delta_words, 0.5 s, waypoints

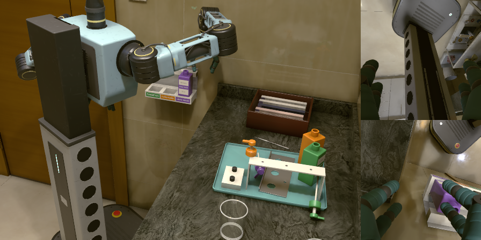R 104 668 1575, -8 100 -5, -100 -8 0, 58, tips 19 -37 131, 19 37 131, -19 37 131, -19 -37 131. L -354 854 1558, -3 82 -56, 96 -13 -24, 112, tips 19 66 131, 19 -66 131, -19 -66 131, -19 66 131. Base. Camera 1644, 1 51 86, 100 -1 0

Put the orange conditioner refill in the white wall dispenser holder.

R right 140 up 3 near 115 ccw 37 tipleft 10 open 1t500500500i500500500m500500500r500501500 L right 0 B500500500
